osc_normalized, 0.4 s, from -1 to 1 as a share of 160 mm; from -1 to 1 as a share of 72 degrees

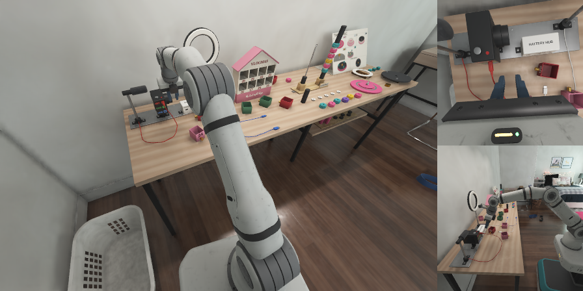R 784 139 171, 35 6 -93, 14 -99 -1, 23. Camera 1 129 608, 67 -19 -72, -27 -96 0

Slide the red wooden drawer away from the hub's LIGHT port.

[-0.012, -0.569, -0.240, 0.003, -0.002, -0.152, 0.00]
